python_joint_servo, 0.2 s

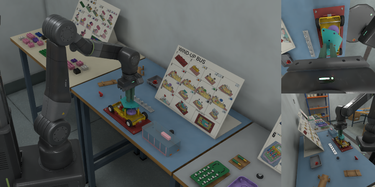R joints -32 19 98 0 63 -84, 429 150 908, 0 0 -100, -90 -43 0, 11. Torso joints 337. Base. Camera 130 -1336 1980, 19 80 -57, 97 -23 0
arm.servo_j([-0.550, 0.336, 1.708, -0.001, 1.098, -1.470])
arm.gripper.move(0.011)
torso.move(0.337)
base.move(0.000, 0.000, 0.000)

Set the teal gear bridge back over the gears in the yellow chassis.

arm.servo_j([-0.550, 0.340, 1.708, -0.001, 1.095, -1.469])
arm.gripper.move(0.000)
